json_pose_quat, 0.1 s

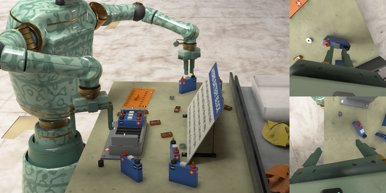R 461 -334 208, -1 1 -100, 72 70 0, 110. L 412 594 109, 0 -1 -100, 45 89 -1, 26. Base. Camera 1271 -1441 875, -45 81 -38, 88 48 -2
{"right": {"position": [0.461, -0.334, 0.208], "rotation": [0.005, -0.389, -0.921, -0.002], "gripper": 0.110}, "left": {"position": [0.412, 0.594, 0.109], "rotation": [0.001, -0.230, -0.973, 0.003], "gripper": 0.026}, "base": [0.000, 0.000, 0.000]}

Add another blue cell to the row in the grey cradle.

{"left": {"position": [0.409, 0.591, 0.094], "rotation": [0.001, -0.231, -0.973, 0.003]}}
